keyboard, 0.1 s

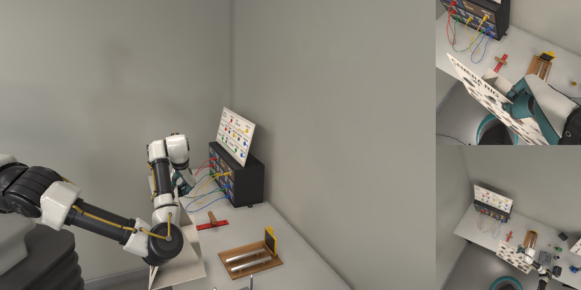R -171 517 959, -58 80 16, 79 49 37, 0, tips 16 38 124, 19 52 125, 3 49 124, -12 46 120, -27 48 109. Base. Camera 824, -1 33 94, 100 2 0

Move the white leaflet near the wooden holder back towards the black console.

> d1 s1 B 1 2 0.0
